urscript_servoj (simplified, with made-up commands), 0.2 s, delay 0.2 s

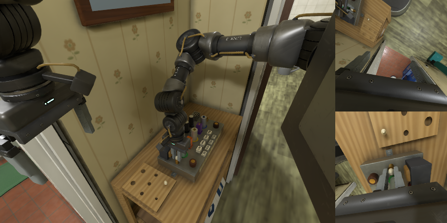R joints 85 31 -125 108 -55 -15 -90, 431 -247 92, 0 0 -100, 96 -28 0, 16. L joints 121 3 -111 79 -78 34 163, 559 62 453, 0 0 -100, 0 100 0, 110. Torso joints 877. Base. Camera 308 203 671, 26 -78 -58, -96 -28 -6
right: servoj([1.4776, 0.5480, -2.1855, 1.8886, -0.9549, -0.2676, -1.5779])
right: rq_move(218)
left: servoj([2.1134, 0.0541, -1.9373, 1.3703, -1.3608, 0.5961, 2.8487])
left: rq_move(0)
set_torso([0.877])
set_base([0.000, 0.000, 0.0000])

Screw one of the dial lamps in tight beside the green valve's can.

right: servoj([1.4758, 0.5490, -2.1831, 1.8866, -0.9560, -0.2668, -1.5639])
right: rq_move(230)
left: servoj([2.1134, 0.0536, -1.9377, 1.3693, -1.3608, 0.5965, 2.8482])
set_base([0.000, 0.000, 0.0004])
